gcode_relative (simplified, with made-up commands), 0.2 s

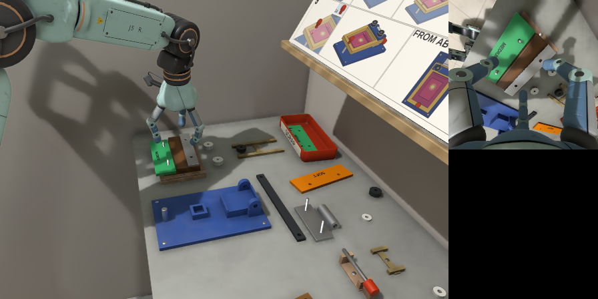R 464 162 83, 3 15 -99, 99 -11 1, 79, tips 0 -54 147, 39 22 146, -39 22 146. Base. Camera 145 -558 523, 45 72 -53, 85 -53 0

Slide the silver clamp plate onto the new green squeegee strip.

G91 G1 X7.6 Y-3.8 Z-1.5 A-2.6 B0.7 C-3.1 S59.9
M100 (thumb) 0.0 4.8 0.1
M100 (index) -7.7 -4.4 -9.1
M100 (middle) 7.9 -4.5 -9.1
